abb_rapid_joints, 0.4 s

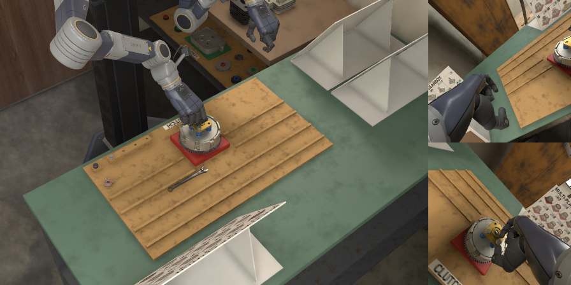R joints 21 91 -131 112 26 -57 111, 425 -51 108, 3 0 -100, 97 25 3, 8, tips 18 30 106, 18 64 108, 6 43 74, -10 41 64, -21 40 58. L joints -4 3 25 136 12 -103 -15, 363 259 202, 0 0 -100, -100 0 0, 24, tips 16 -20 106, 16 -74 108, 6 -44 74, -10 -40 66, -22 -39 59. Torso joints 633. Base. Camera 1306 -699 1303, -49 42 -76, 61 79 3
T_ROB_R: MoveAbsJ [20.7,91.4,-131.2,111.6,25.6,-56.6,110.9], vmax, fine, tool0;
T_ROB_R: g_MoveTo 8.2;
T_ROB_R: Set_thumb [17.9,30.2,106.4];
T_ROB_R: Set_index [18.1,63.8,108.0];
T_ROB_R: Set_middle [6.4,43.1,73.7];
T_ROB_R: Set_ring [-10.3,41.0,64.4];
T_ROB_R: Set_little [-21.4,39.6,58.4];
T_ROB_L: MoveAbsJ [-3.7,2.6,25.1,135.8,12.2,-102.7,-15.0], vmax, fine, tool0;
T_ROB_L: g_MoveTo 24.0;
T_ROB_L: Set_thumb [16.1,-20.2,106.4];
T_ROB_L: Set_index [16.3,-74.4,107.9];
T_ROB_L: Set_middle [6.2,-43.9,73.9];
T_ROB_L: Set_ring [-9.7,-40.5,66.1];
T_ROB_L: Set_little [-21.5,-39.0,59.5];
Set_torso [632.9];
Set_base [0.0,0.0,0.0];

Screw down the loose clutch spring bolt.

T_ROB_R: MoveAbsJ [27.1,98.7,-137.2,105.0,17.6,-14.5,85.3], vmax, fine, tool0;
T_ROB_R: g_MoveTo 8.8;
T_ROB_R: Set_thumb [17.7,30.0,106.7];
T_ROB_R: Set_index [18.9,64.3,107.8];
T_ROB_R: Set_middle [6.4,43.3,73.5];
T_ROB_R: Set_ring [-10.3,40.0,65.7];
T_ROB_R: Set_little [-21.0,39.7,58.7];
T_ROB_L: MoveAbsJ [-3.7,2.6,25.1,135.7,12.1,-102.6,-15.0], vmax, fine, tool0;
T_ROB_L: g_MoveTo 24.4;
T_ROB_L: Set_thumb [16.1,-20.1,106.4];
T_ROB_L: Set_index [15.9,-74.5,108.2];
T_ROB_L: Set_middle [6.2,-43.9,74.0];
T_ROB_L: Set_ring [-9.8,-40.5,66.2];
T_ROB_L: Set_little [-21.3,-39.0,59.5];
